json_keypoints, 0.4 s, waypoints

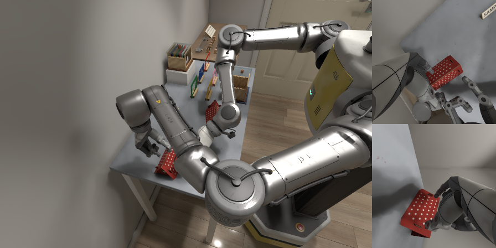R 576 260 76, 77 -1 -64, 4 100 2, 47, tips 12 7 134, 16 95 135, 7 47 80, -11 44 72. L 634 285 109, -68 5 -73, -73 6 68, 40, tips 14 -15 126, 16 -95 135, 7 -47 80, -11 -44 71. Base. Camera 432 631 678, 21 -64 -74, -96 -27 -4
{"right": {"points": [484.2, 262.1, 152.9, 574.9, 226.8, 74.9, 577.4, 294.1, 76.5], "thumb": [11.5, 7.5, 134.0], "index": [16.0, 95.1, 135.4], "middle": [7.0, 46.9, 80.4], "ring": [-10.6, 43.9, 71.7]}, "left": {"points": [715.1, 279.2, 196.5, 611.9, 287.3, 128.9, 655.5, 283.5, 88.2], "thumb": [13.6, -15.4, 126.1], "index": [16.4, -95.5, 135.4], "middle": [6.8, -47.3, 80.4], "ring": [-10.6, -43.5, 71.2]}, "base": [0.0, 0.0, 0.000]}

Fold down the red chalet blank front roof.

{"right": {"points": [452.1, 207.4, 191.1, 545.1, 179.7, 111.7, 538.6, 252.5, 112.3], "thumb": [11.0, 2.7, 134.0], "index": [15.8, 98.3, 135.1], "middle": [7.0, 47.0, 79.8], "ring": [-10.5, 43.9, 71.8]}, "left": {"points": [688.7, 329.3, 260.1, 603.4, 348.8, 172.5, 654.1, 336.7, 141.4], "thumb": [13.0, -13.3, 127.6], "index": [16.5, -91.8, 133.2], "middle": [6.8, -47.3, 80.5], "ring": [-10.6, -43.7, 70.9]}, "base": [0.0, 0.1, 0.000]}
